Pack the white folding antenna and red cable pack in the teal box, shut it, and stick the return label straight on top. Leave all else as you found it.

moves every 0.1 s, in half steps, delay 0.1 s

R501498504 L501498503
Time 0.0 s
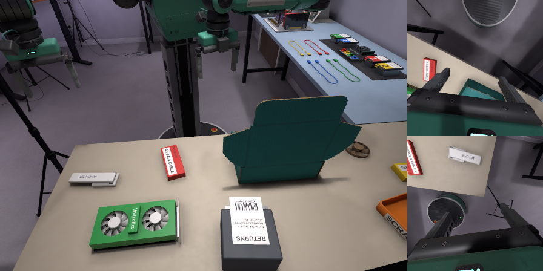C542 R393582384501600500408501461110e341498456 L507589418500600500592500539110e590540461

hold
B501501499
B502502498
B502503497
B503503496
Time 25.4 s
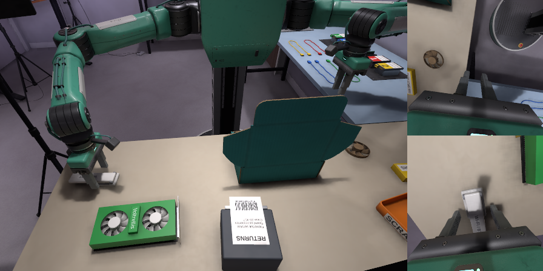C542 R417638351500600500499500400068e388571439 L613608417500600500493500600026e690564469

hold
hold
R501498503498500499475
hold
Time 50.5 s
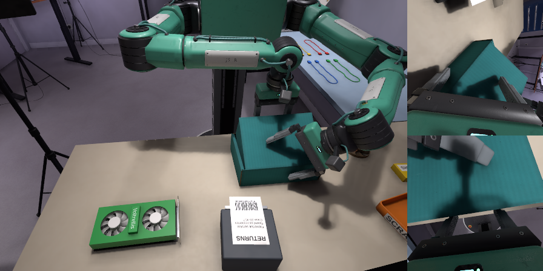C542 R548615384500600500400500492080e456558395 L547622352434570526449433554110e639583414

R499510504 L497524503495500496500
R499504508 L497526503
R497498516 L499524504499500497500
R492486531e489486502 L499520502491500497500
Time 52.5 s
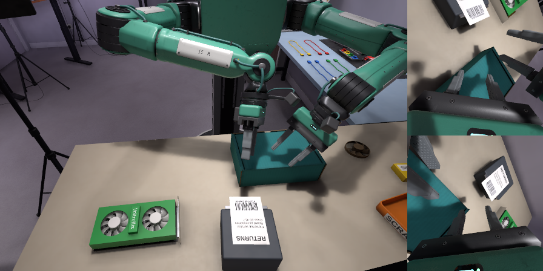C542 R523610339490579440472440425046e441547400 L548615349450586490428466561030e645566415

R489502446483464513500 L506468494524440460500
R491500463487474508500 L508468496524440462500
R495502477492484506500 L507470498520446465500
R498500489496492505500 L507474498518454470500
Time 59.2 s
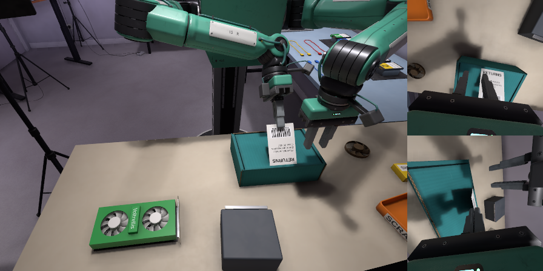C542 R549605366506571430505429429000e457540398 L564606348500600500400500491029e633546412

R495528526e508512496 L452532522
R496530524e508512496 L448536523
R499532521 L450538523
R499536516 L454540525
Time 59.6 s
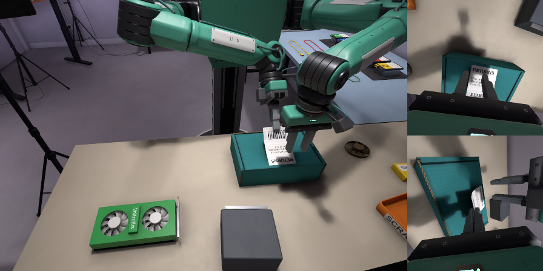C542 R549611370506571429505429430000e458542398 L555613351500600500400500491029e629549410

R499534515 L471540524
R500528513 L486542523
R499516508 L497536516
R499504504500500500518 L500526506
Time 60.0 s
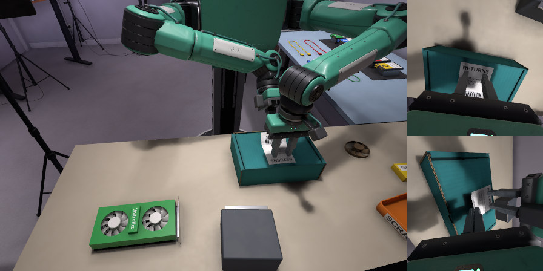C542 R549618372505571429505429430000e460547396 L549622356500600500400500492029e626553408

R499498502 L499514502
hold
hold
R500496506500498500512
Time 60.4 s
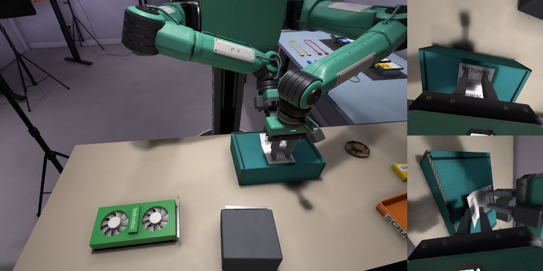C542 R549618372505570429505429430018e460547396 L549624356500600500400500491029e626554408

R498492518
R495486534500500500540
R489474551502500501540e499480504
R481464557504500499540e491474508
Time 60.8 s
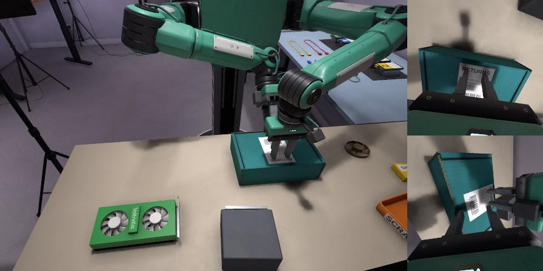C542 R548616378506571429506429430061e460546396 L549624356500600500400500491029e626554408

R456454536510500501540e449468514
R429446510516500501500e411468527 L499506502
R413442496519502500500e390470537 L497496508
R412442491519502500500e388472545 L499486516
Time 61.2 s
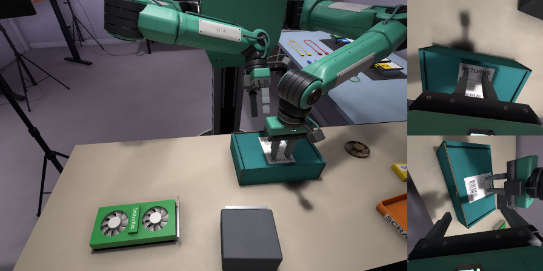C542 R535605383505578437506437423110e443538402 L549624356500600500400500491029e626554408

R416442493518500502500 L497484539
R422444495518500504500 L497490560
R440456497514500503500 L497504546
R459470497510500501500 L500516519
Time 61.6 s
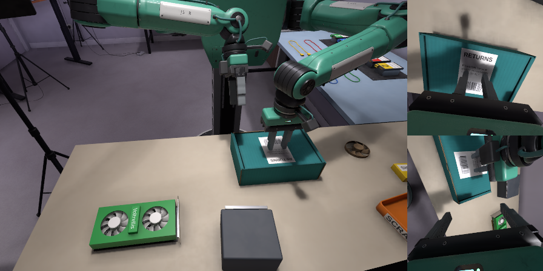C542 R518593382505585448507448415110e424534412 L549622365500600500400500491029e630553410

R478486497 L501518503
R494496498502500501500 L502508501
L500494506
L501484517
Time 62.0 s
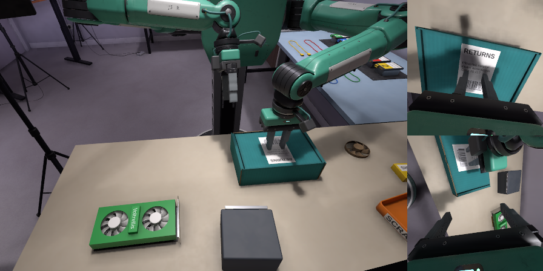C542 R515592381504587450507450414110e421534414 L548624366500600500400500491029e630553409

L497482539
L495492558
L498506544
L500516519
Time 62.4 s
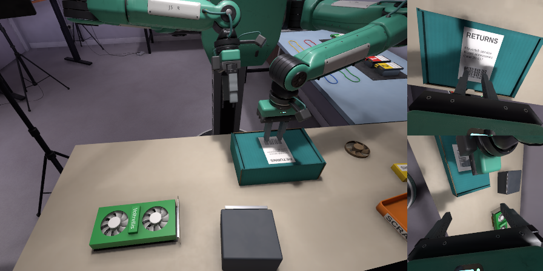C542 R515592382504587450507450414110e421534414 L548622375500600500400500491029e633552411

L501516504
hold
L502478501
L507452498500500500540
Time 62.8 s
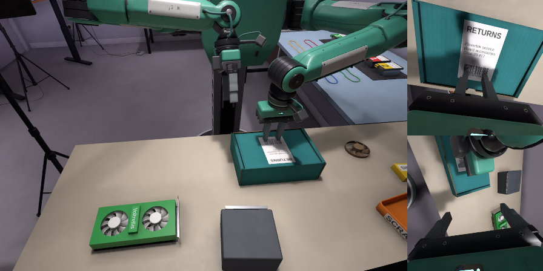C542 R515592381504587450507450414110e421534414 L548624375500600500400500491029e633553411

L522430491500500500540e511464510
L539424484500500500540
L560428474500500500540
L577436467500500500539
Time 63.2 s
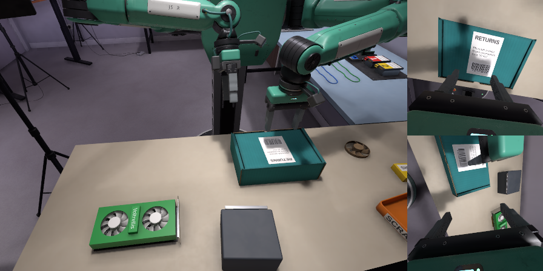C542 R515592381504587450507450414110e421533414 L554610372500600500400500492080e636546413

L580438464
L575442466
L560452474
L542466482
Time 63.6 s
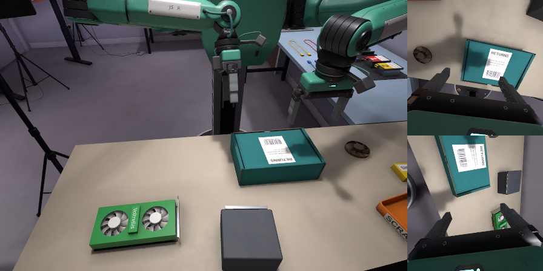C542 R515592381504587450507450414110e421534414 L571596364500600500400500492109e647541420

L520482492
hold
hold
hold
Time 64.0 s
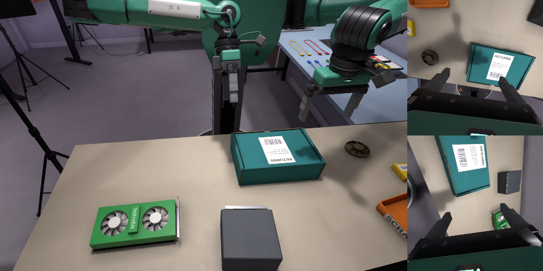C542 R515592381504587450507450414110e421533414 L574594362500600500400500492109e647540420

hold
L501498503
hold
hold
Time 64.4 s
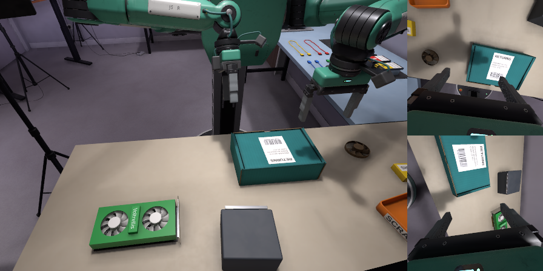C542 R515592381504587450507450414110e421533414 L574594362500600500400500492109e647540420

hold
hold
hold
hold
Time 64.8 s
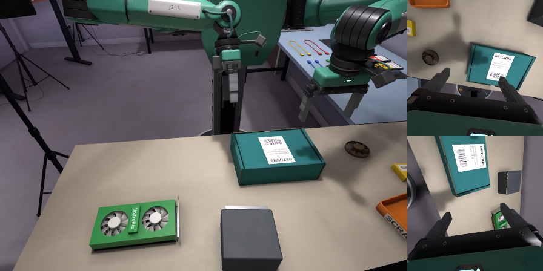C542 R515592381504587450507450414110e421533414 L574594362500600500400500492109e648540421

done
